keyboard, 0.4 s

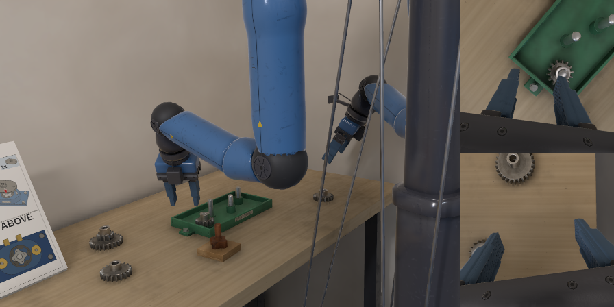R 285 391 1464, -42 86 30, 51 -5 86, 94. L -131 410 1177, 6 94 34, 99 0 -16, 46. Base. Camera 1375, -1 25 97, 100 5 0

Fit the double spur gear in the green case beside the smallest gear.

L> a86 r8 s24 k1 q11
